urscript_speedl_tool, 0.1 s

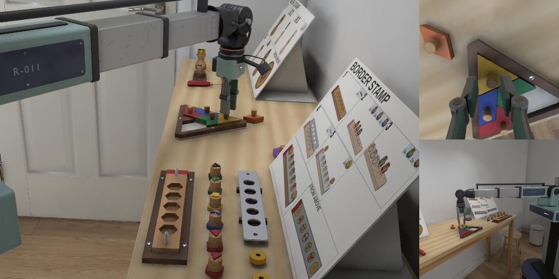R 72 445 1186, 0 100 0, -46 0 -89, 28. Base. Camera 502, 2 42 91, 100 -5 0

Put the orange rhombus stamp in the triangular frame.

speedl(in_tool([0.109, -0.158, -0.040, 0.00, 0.00, 0.00]), a=5)
rq_move(179)
set_base([0.000, 0.000, 0.00])
